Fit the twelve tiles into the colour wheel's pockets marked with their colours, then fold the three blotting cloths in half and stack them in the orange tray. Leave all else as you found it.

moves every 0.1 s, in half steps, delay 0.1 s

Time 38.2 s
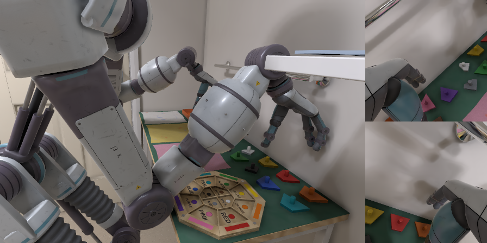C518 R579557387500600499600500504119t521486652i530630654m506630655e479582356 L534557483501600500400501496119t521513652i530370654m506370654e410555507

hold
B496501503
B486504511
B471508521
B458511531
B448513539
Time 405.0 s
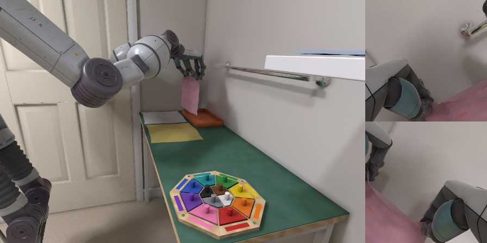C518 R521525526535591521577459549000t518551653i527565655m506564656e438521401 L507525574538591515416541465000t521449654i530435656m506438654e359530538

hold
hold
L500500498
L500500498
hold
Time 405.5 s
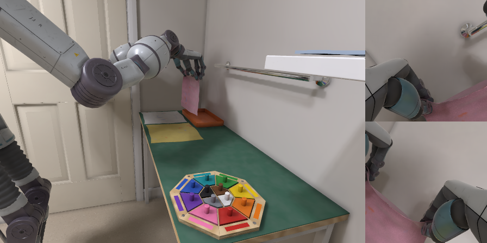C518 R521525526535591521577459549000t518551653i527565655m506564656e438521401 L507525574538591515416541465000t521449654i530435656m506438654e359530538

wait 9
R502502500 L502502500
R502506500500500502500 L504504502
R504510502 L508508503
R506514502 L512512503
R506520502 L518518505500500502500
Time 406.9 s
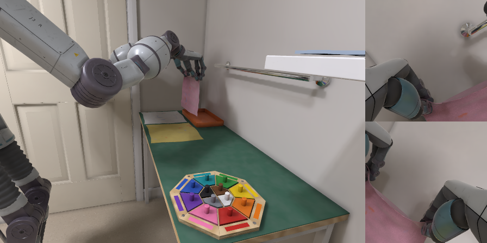C518 R521526526534592521577460549000t518551653i527565655m506564656e438521401 L508526574538591515416541465000t521449654i530435656m506438654e359530538

R506526502 L520522504
R506528502502498500500 L518524505
R504528502 L512528503
R502528500500500500500 L506530504
R500528502 L502530502
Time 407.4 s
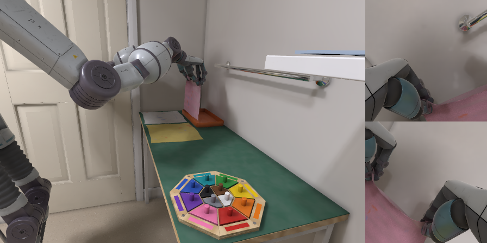C518 R523533527534591522577459549000t518551653i527565655m506564656e436523400 L512532575537592515415540465000t521449654i530435656m506438654e362529536

R500524500 L502526502
R500518500 L502522502
R500510500 L502514500
R500508500 L500510500
hold
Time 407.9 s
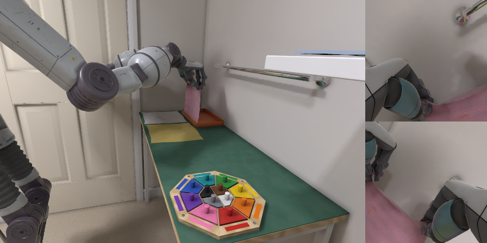C518 R523538527534591522577460549000t518551653i527565655m506564656e434524401 L513538575537592515415540465000t521449654i530435656m506438654e362531535

hold
hold
hold
hold
hold
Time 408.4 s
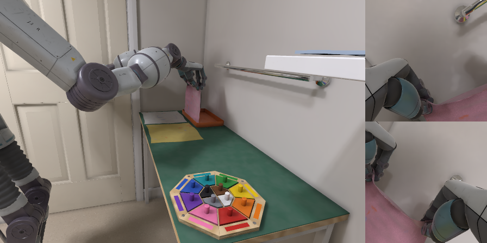C518 R523539527534591522577460549000t518551653i527565655m506564656e434524401 L513539575537592515415540465000t521449654i530435656m506438654e362531535

hold
hold
hold
hold
hold
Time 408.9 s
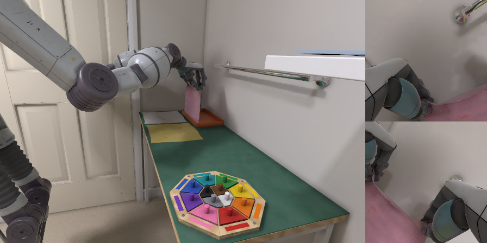C518 R523539527534591522577460549000t518551653i527565655m506564656e434524401 L513539575537592515415540465000t521449654i530435656m506438654e362531535

R500502500 L500502500
R500506500 L502506500
R502514500 L504514500502500500500
R504520500 L506518502502500498500
R510526501502500498500 L510524503502498496500
R516528505504500496500e498502500 L516524505502498494500
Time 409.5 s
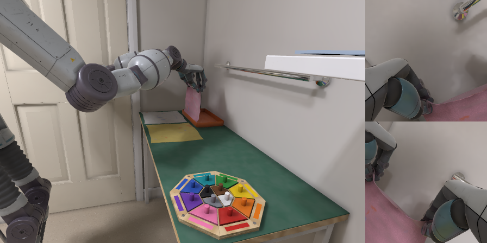C518 R524542527534591522577459549000t518551653i527565655m506564656e434525401 L514542576538591516416541466000t521449654i530435656m506438654e362531534

R521530506504500494500 L520528504502500494500
R525528506504500494500 L521526506504500494500
R523528506504500494500 L519528507504500494500
R523526506504500494500 L519528507504500494500
R523526506504500494500 L521526506504500494500
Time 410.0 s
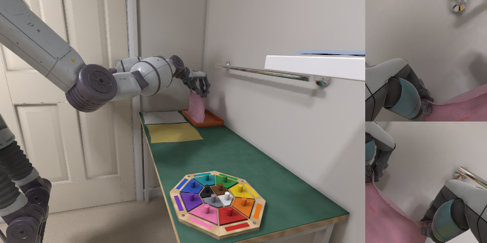C518 R530549529539589525575454548000t518551653i527565655m506564656e433525402 L519549577543588518418547466000t521449654i530435656m506438654e364532531

R525526506504500494500 L521526506504500494500
R525528506504500494500 L521526506502500494500
R523528506504500494500 L521528506502500494500
R523526506504500494500 L521526506504500494500
R524526504504500494500 L518528505504498494500
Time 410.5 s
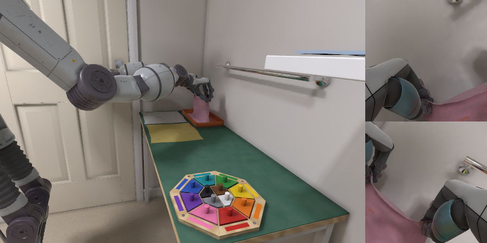C518 R536556531543586528572449546000t518551653i527565655m506563656e431525406 L525556579548586520421552468000t521449654i530435656m506438654e367531529

R525526506504500494500 L518528505504498494500
R523526506504502494500 L518528505504500494500
R525526506506502494500 L521526508502500494500
R523528506506500494500 L521526508501500492500
R523528506504500494500e498490526 L521526506503500492500
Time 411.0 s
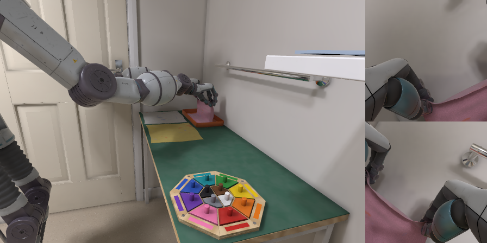C518 R543563533548582531570443544000t518551653i527564655m506563655e429525412 L531563581553582522424557469000t521449654i530435656m506438654e372530527

R523526506504500494500e502486526 L518528505504500494500
R521520506504500494500e504486524 L516522503
R514518503e502490520 L512516503502500496500
R508514501e501492514 L506514504
R506506502502500498500e504494506 L504506504
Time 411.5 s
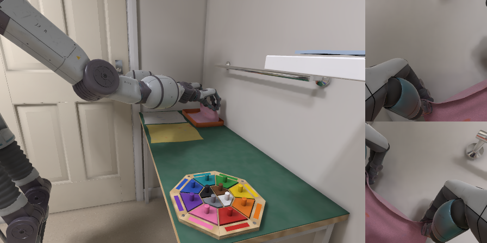C518 R548570534551579533567439542000t518551653i527564655m506563655e430522419 L535569582557579523427561470000t521449654i530435656m506438654e377527525

L504500502
hold
hold
L500498500
hold
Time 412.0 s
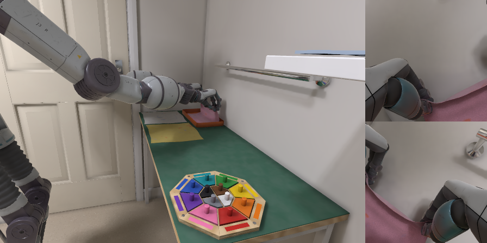C518 R549570534552579533566438542000t518551653i527564655m506563655e430521420 L536569582557579523427561470000t521449654i530435656m506438654e379526525

hold
R498502500 L498502500
R496504498e506498494 L496504498
R492510497498500502500e507498487 L490508497
R488512495e507502483 L488512497500498502500
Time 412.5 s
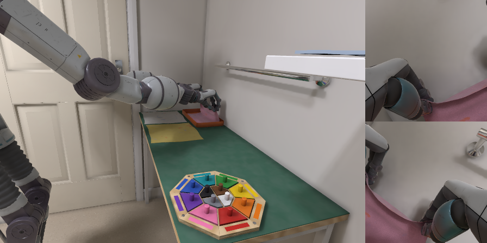C518 R548571534552579533567438542000t518551653i527564655m506563655e430521419 L535570582557579523427561470000t521449654i530435656m506438654e378526525

R480518496498500504500 L482520495498498504500
R477522494498500504500 L479524492
R477522494498500504500 L477524492498500502500
R475524494496500504500 L475524494498500504500
R475524494 L475526494498500504500
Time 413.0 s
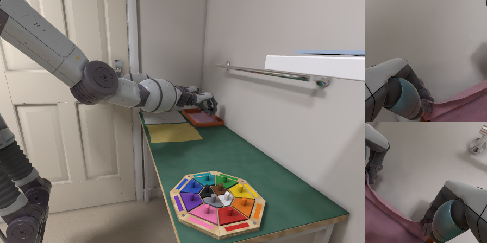C518 R543576532549581531569442543000t518551653i527564655m506563655e430523415 L530575580555581523426559469000t521449654i530435656m506438654e374530523

R475524494498500504500 L477522494498500504500
R475524492498500504500 L477524492498500504500
R475522492496500504500 L475524492498500504500
R475522492496500504500 L475522492496500504500
R475516494496500506500 L473520494496500506500
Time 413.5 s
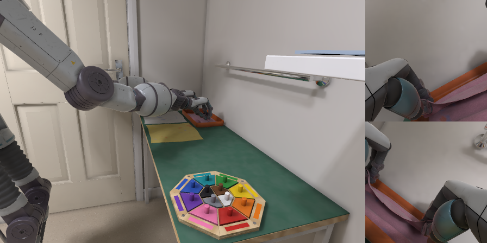C518 R536582530546584529571445545000t518551653i527564655m506563655e427527412 L523582578551583522423556468000t521449654i530435656m506438654e368534522

R477512494496500506500 L477514494496500506500
R480508496496500506500 L482508495498500506500
R486506495496500504500 L488506495498500506500
R492502497 L492502497
R496502498498500502500
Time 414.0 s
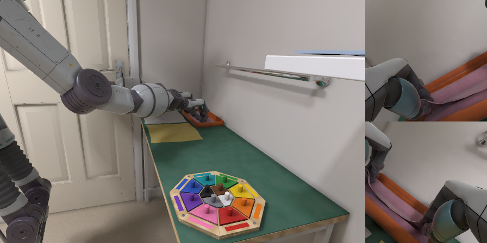C518 R530585529543586527573450546000t518551653i527564655m506563655e426529408 L518585576547586520421551467000t521449654i530435656m506438654e364536523

hold
hold
hold
R502498500t506525490i501479491 Li498521491
Rt505516494i502487495m500497496 L502498500t502482493i499513495m500500498
R502496500t503498498i501506500m499510499 L502496502t500501498i498496499m500489500
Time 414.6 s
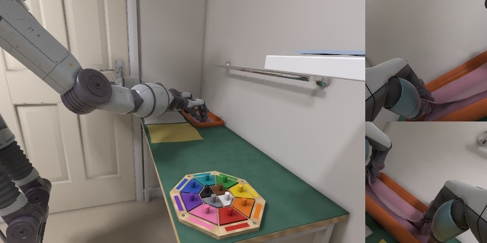C518 R530585529542587526573450546000t520551653i530564655m506564656e427529408 L518585576547586520420551467000t522449654i533436656m506438654e363537523

R500496500t501485501i499515500m500512500 L502494502t499515499i497487499m500481501
R502494500t502482501i499517500m500514500 Lt500518500i498483500m500482502
R502494502i500515499m500511500 L502494500t501517500i499484499m500490501
R500494502t500494500i500505499m500506500 Lt500507501i499493500
Rt500499500 L500496500t500501500i500499500
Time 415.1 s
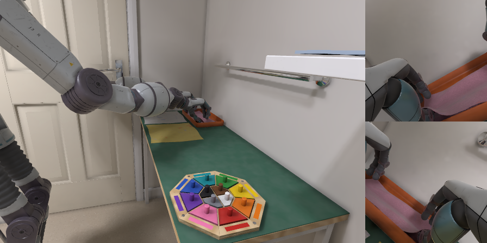C518 R531583529542587526573450546027t521534653i530582655m506580654e427528407 L518583577547586520421551467027t521466653i530418654m506419654e364536523

R496496498t500501500 L496496498
R492496497 L492494497498502502500
R484492495500500502500 L486492495t500499500
R477490494e502506476 L477488494498500504500
R471486492498500504500 L469486492498500504500
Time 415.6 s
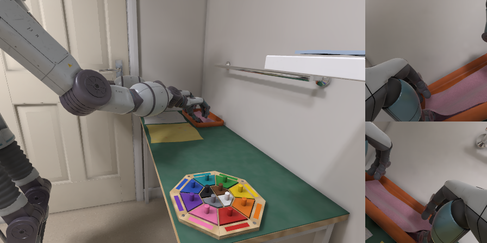C518 R528582528541587526574451546026t521535653i530581654m506581655e427529405 L516582576546587519420549467027t521466653i530418655m506418654e361537524

R467484488496500504500 L467482490498500504500
R463482491t500499500 L465482491498500506500
R465482491498500504500 L465484491498502506500
R467482490498500504500 L467480492498502504500
R467480492496498504500 L467480490496500504500
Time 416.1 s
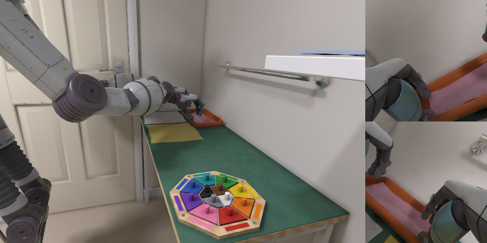C518 R519577526539589525575454547026t521535653i530581654m506581655e426532398 L507577573542589517417545467026t521465653i530418655m506418654e352540525

R467480490496498504500 L469480488496500504500
R469478490498500504500 L469480490498500506500
R471482492498500504500 L471480492
R475484494496500504500 L475482494498500504500
R484490495 L482490495
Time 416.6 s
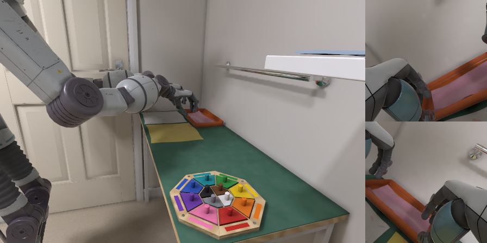C518 R511572523536591523576458549026t521535653i530581654m506581655e425534392 L499572571538591516416542466026t521465653i530418655m506418654e345542526

R490494499e506498494 L490492499
R496498498500500502500
hold
hold
hold
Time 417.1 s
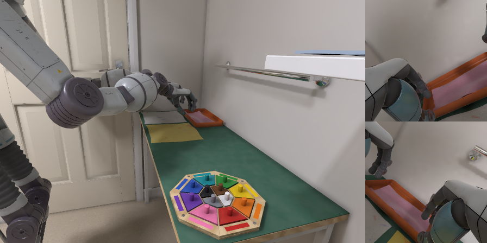C518 R509571523534591522577459549026t521535653i530581654m506581655e426534390 L497571570538591515415541465026t521465653i530418655m506418654e342543526

R491500493t500498500i500502500m500502500 L491500491500502500500t500502500i500498500m500498500
R483500481502498498500t500494500i500506500m500506500 L482500479500502498500t500506500i500495500m500495500
R469502462504496494500t500491500i500509500m500509500 L467500462502504494500t500509500i500492500m500492500
R456500445505494492500t500489500i500510500m500510500 L454500447503508492500t500511500i500490500m500490500
R449502438508492493500t500489500i500511500m500511500 L445498440503508490500t500511500i500489500m500489500
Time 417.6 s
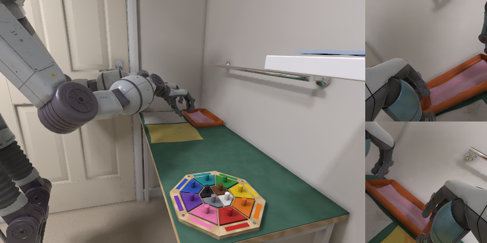C518 R504571517536590524575456550040t521528653i530588654m506589655e423536385 L492571565541590515416543468039t521472653i530412655m506412654e337545525

R449500438508492493500t500490500i500510500m500510500e471516412 L445498438503508490500t500511500i500489500m500489500
R449502440505492492500e469510414 L447502438503508492500
R449504440505492492500e466510416 L447504440501508492500
R449504440506492494500 L447502440501508490500
R447504438506492494500 L445504440503508490500
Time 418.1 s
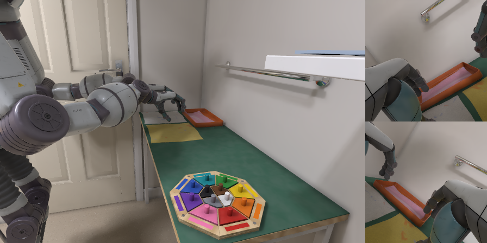C518 R491571501541585532568448552063t521517653i530600654m506600655e414540363 L478571548549586514418551475064t521484653i530400655m506400655e318550518

R449500438505492492500 L447500438503508490500
R449504440506492494500 L447502438501508492500
R449504440508492493500e454498425 L447504438501508492500
R452504444506492494500 L450502444501508492500
R463504457504494494500 L463502457502506494500
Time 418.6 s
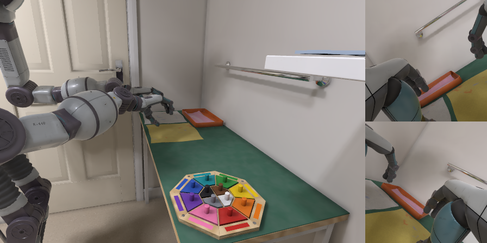C518 R477571485544581540560441554063t521516653i530600654m506600655e403542342 L464571532558581512421559482064t521484653i530400655m506400655e299552509

R478502472 L478502474502504496500
R491502489502498500500 L491502489
hold
R500504500500500500500
R500502500
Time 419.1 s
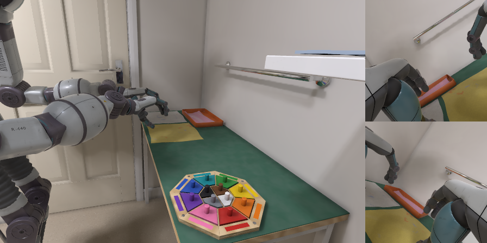C518 R473571480545579542557438554063t521516653i530600654m506600655e397541334 L459571527560579512422561485064t521484653i530400655m506400655e292552506

hold
hold
Re471516512
R500500502e440532525
Re424538534
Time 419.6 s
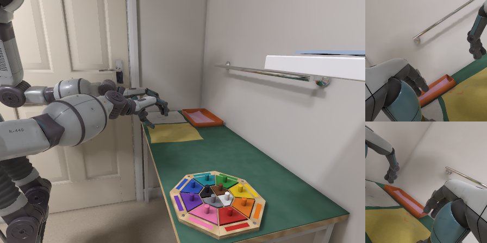C518 R473571480544579542557439554063t521516653i530600654m506600655e394542335 L459571527560579512422561485064t521484653i530400655m506400655e292552506

Re425536538
R500498500e427532540
Re431528541
Re433524545
Re435522547
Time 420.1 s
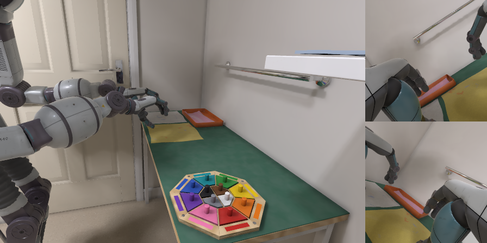C518 R473571480544579542557439555063t521516653i530600654m506600655e376551344 L459571527560579512422561485064t521484653i530400655m506400655e292552506

Re438520549
R500500500e440518549
Re444514552
R500498502e446512554
Re446510556
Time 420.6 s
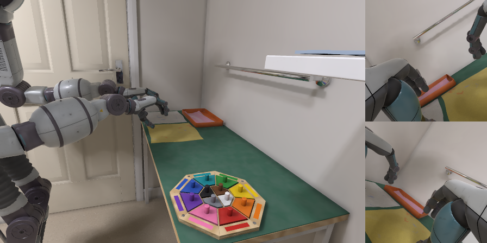C518 R473571480544579542557439555063t521516653i530600654m506600655e360556356 L459571527560579512422561485064t521484653i530400655m506400655e292552506

Re446508558
R502498500e448504560
R498500498502500498500e452502552 L498500498500500498500
R489506491506500496500 L489508491502502494500
R476516480509500491500 L477516482503502490500
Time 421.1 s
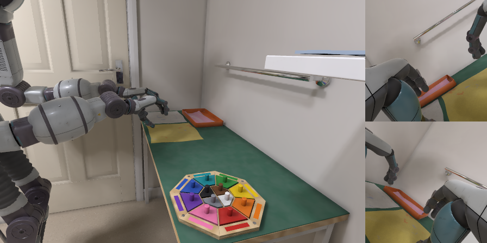C518 R473571480545578543557438554063t521516653i530600654m506600655e347557371 L459571527561579512423562485064t521484653i530400655m506400655e292552506

R461520467515498485500 L462518471504502480500
R447528456519496481500 L449524462504502474500
R440534450522496478500 L441532458504502472500
R442534452522496478500 L443532458504504472500
R444536454522496478500 L445534460506504471500
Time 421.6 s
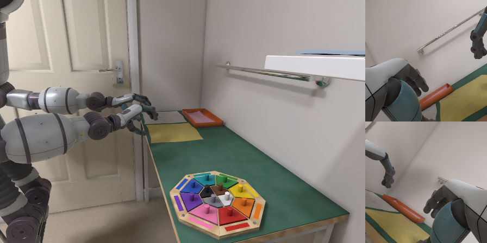C518 R461577471555563555545422544063t521516653i530600654m506600655e342554350 L448576518575564512437576489064t521484653i530400655m506399655e279551495

R449540458522496476500 L449536464506502469500
R459544467522502476500 L456540469504502470500
R474544480522508476500 L468542476506500469500
R486544495520512476500 L483546489506500467500
R494546502518514477500 L494550496504498468500
